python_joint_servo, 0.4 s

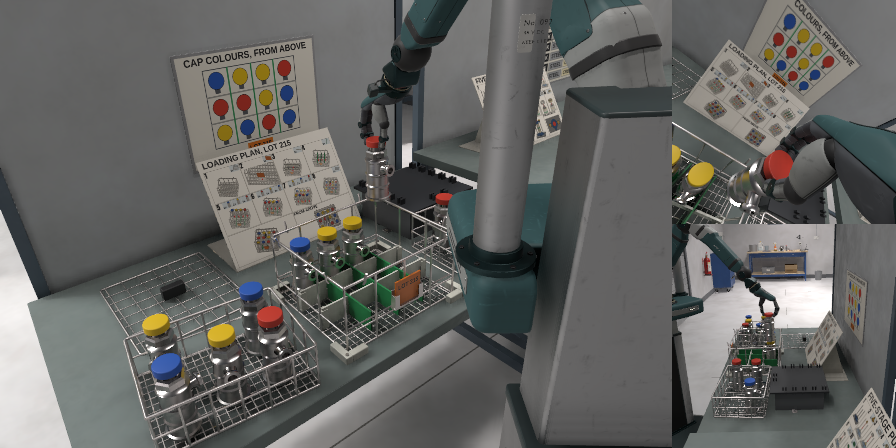R joints -32 26 112 5 0, 532 310 1082, 0 0 -100, 85 52 0, 38, tips 16 20 124, 24 72 126, 7 73 125. Torso joints 757. Base. Camera -559 307 1443, 88 9 -46, 7 -100 -6
arm.servo_j([-0.554, 0.459, 1.946, 0.088, 0.006])
arm.gripper.move(0.038)
arm.move_thumb(0.016, 0.020, 0.124)
arm.move_index(0.024, 0.072, 0.126)
arm.move_middle(0.007, 0.073, 0.125)
torso.move(0.757)
base.move(0.000, 0.000, 0.000)

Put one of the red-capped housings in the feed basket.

arm.servo_j([-0.553, 0.488, 1.947, 0.062, 0.038])
arm.gripper.move(0.023)
arm.move_thumb(0.018, 0.043, 0.118)
arm.move_index(0.023, 0.061, 0.123)
arm.move_middle(0.006, 0.062, 0.122)
